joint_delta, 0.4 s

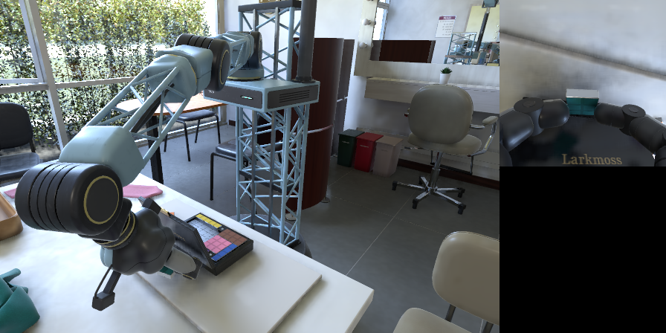R joints -38 87 -9 24 14 105 100, 679 488 43, -52 -27 -81, 42 -91 3, 24, tips 0 -25 157, 30 111 168, 0 21 160, -30 111 167. Torso joints 562. Base. Camera 887 933 438, -63 -68 -38, -74 68 1

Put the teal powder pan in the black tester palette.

R527462503519513518528485t500502499i500500500m500497499r500500500 B500500500
